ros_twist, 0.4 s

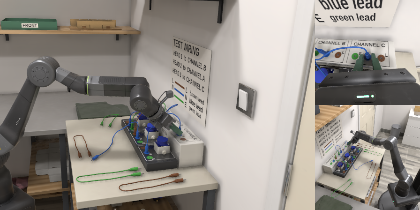R 555 -561 120, 67 -30 -68, -42 -91 -1, 24. Base. Camera -481 -1269 636, 75 59 -31, 63 -78 4

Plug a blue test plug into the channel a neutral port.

twist: {linear: {x: -0.127, y: 0.061, z: 0.127}, angular: {x: -0.08, y: 0.17, z: 0.04}}
gripper: {position: 0.021}
cmd_vel: {linear: {x: 0.000, y: 0.000}, angular: {z: 0.000}}
